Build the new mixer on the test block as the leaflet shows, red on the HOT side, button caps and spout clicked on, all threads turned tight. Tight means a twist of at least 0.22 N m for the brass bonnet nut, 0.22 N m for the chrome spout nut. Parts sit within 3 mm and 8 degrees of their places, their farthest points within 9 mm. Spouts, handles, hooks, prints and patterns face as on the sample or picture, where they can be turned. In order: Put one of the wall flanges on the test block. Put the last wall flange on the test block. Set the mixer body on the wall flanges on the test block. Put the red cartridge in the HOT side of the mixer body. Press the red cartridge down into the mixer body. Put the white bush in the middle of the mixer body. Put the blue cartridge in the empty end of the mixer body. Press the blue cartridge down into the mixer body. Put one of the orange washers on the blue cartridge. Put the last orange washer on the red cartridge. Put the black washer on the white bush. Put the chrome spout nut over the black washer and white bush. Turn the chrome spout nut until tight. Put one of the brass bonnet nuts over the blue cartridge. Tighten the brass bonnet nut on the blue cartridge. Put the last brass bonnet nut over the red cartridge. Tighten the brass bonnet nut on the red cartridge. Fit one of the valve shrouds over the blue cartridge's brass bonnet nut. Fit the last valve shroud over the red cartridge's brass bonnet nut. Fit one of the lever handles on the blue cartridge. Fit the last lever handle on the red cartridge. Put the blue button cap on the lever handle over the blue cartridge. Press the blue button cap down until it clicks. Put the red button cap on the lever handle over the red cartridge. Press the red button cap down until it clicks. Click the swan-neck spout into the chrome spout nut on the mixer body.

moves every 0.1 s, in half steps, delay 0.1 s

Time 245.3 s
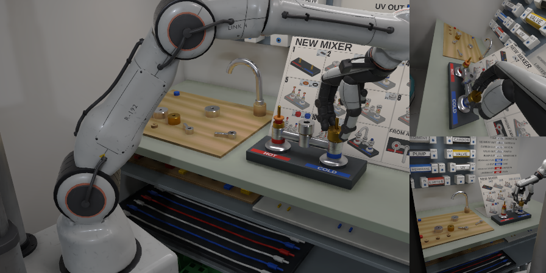C525 R576612496496600505481494598032t521537676i534590678m509590678r486557593l470556584e488535449

R495496498500586496500t503535488i497484494m499482492r500500496l501501496
R495494498503588496500t504535488i497482494m499481492r500500496l501501496
R495494498503582496500r500500496l501501496
R495494498500574496500t504534489r500501496
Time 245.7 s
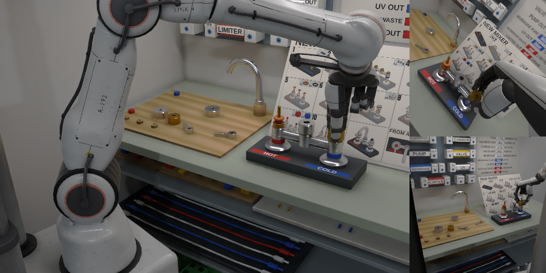C525 R576613496500600506543495590029t521539676i533589678m508590677r486557588l470557578e467526447

R496494500500564496500r500501496l500501497
R496494500500556496500r499501496l500501497
R496496500498550496500
R496496500499546498500m500481493r499501496l500501497
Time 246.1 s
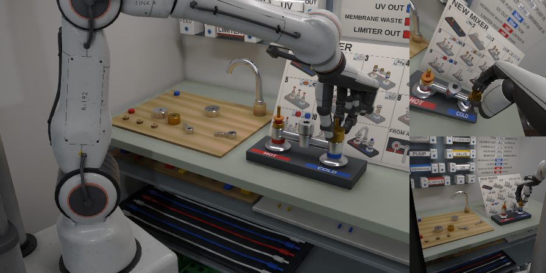C525 R576613496503600504577495563029t521539676i534589678m508590677r486558583l470558575e454523446

R496496500499544498500
R496496500499540498500
R496496500499538498500r500502499l500501499
R494496501497538499500
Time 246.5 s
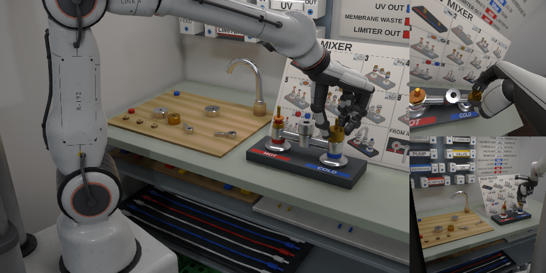C525 R576613496505600503593494536029t521539676i534589678m509590678r486559580l469559573e449523446

R494496501497538499500
R496496502500540500500
R496496502500542500500
R495496503498548501500
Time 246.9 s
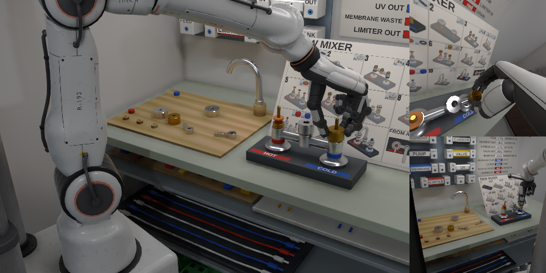C525 R576612496506600501600494507029t520540676i534589678m509591678r486560580l469560572e449523446

R496496502497552499500
R496496502497542499500t506533489m499479491r500501499
R496496502498526501500
R496496500500514500500
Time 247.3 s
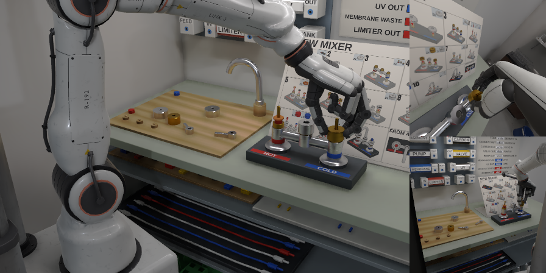C525 R576612496506600498597493477029t520540676i534590678m508591678r486561579l469560572e452523449

R496496500500508500500
hold
hold
R496496500500508500500t507539485i497479492m500476489
